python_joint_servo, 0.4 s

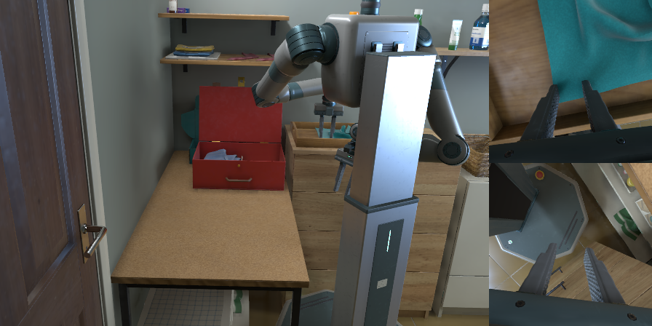R joints -39 4 -36 133 -11 -90 -79, 129 -30 852, 5 19 -98, 95 30 11, 44. L joints 57 -3 -87 94 57 -97 65, 432 -156 978, 0 0 -100, -50 -87 0, 37. Torso joints 927. Base. Camera -1145 1046 1548, 84 -42 -34, -43 -90 2
right.servo_j([-0.673, 0.075, -0.627, 2.318, -0.184, -1.564, -1.374])
right.gripper.move(0.044)
left.servo_j([0.998, -0.058, -1.511, 1.647, 0.998, -1.693, 1.134])
left.gripper.move(0.037)
torso.move(0.927)
base.move(0.000, 0.000, 0.000)

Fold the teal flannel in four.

left.servo_j([0.995, -0.058, -1.516, 1.638, 0.996, -1.686, 1.119])
left.gripper.move(0.034)
